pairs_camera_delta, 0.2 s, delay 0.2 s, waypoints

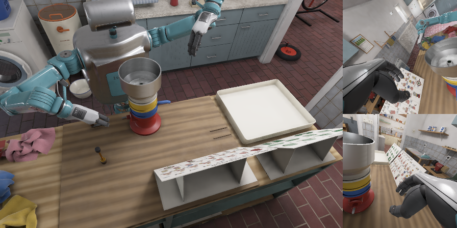R -290 23 799, 13 25 96, 92 33 -21, 40, tips 15 20 124, 24 74 125, 7 74 125. L 93 -253 776, -11 73 67, 40 -59 70, 37, tips 15 -21 124, 24 -73 125, 7 -73 125. Base. Camera 1767, 4 -61 -79

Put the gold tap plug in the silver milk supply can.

R: position x=-20 y=+46 z=+23 rotation rx=+4.2 ry=+1.8 rz=-0.9 grip=+1 thumb thumb_x=+0 thumb_y=+0 thumb_z=+0 index index_x=+0 index_y=+0 index_z=+0 middle middle_x=+0 middle_y=+0 middle_z=+0 | L: position x=-1 y=+1 z=+0 grip=-1 thumb thumb_x=+0 thumb_y=+0 thumb_z=+0 index index_x=+0 index_y=+0 index_z=+0 middle middle_x=+0 middle_y=+1 middle_z=+0 | base forward=+0 left=+0 turn_left=+0.0
